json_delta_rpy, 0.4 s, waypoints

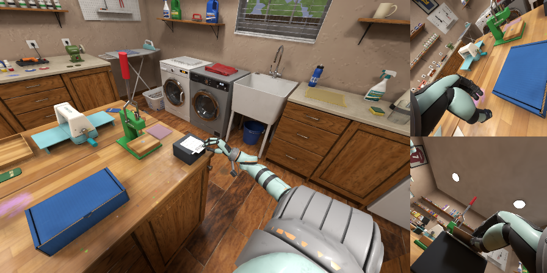R 434 -466 90, 84 43 -32, 34 4 94, 0, tips 13 34 104, 17 43 105, 4 43 105. L 547 145 178, 0 0 -100, -92 39 0, 32, tips 13 -17 105, 18 -62 105, 3 -62 106. Base. Head -47 35. Camera 93 -65 556, 52 -60 -61, -73 -68 6

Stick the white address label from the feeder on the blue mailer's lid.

{"right": {"position": {"x": -7.3, "y": -6.9, "z": 40.0}, "rotation": {"roll": 0.1, "pitch": 0.0, "yaw": 0.0}, "thumb": {"thumb_x": 0.0, "thumb_y": 4.2, "thumb_z": -1.2}, "index": {"index_x": -0.6, "index_y": -4.1, "index_z": -1.9}, "middle": {"middle_x": 0.1, "middle_y": -1.6, "middle_z": -1.0}}, "left": {"position": {"x": -0.6, "y": -0.1, "z": 0.4}, "rotation": {"roll": -0.3, "pitch": -0.5, "yaw": -0.4}, "thumb": {"thumb_x": 0.3, "thumb_y": 0.4, "thumb_z": 0.4}}, "base": {"forward": 0.3, "left": 0.1, "turn_left": 0.0}}
